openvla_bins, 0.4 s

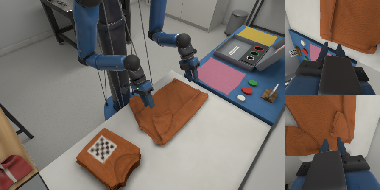R 34 46 844, 36 84 41, 61 12 -78, 30. L 286 -88 959, 36 84 41, -61 -13 78, 30. Base. Camera 738, 0 -66 -75

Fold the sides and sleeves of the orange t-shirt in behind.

128 126 126 128 128 128 82 128 126 126 128 128 128 81 128 128 128
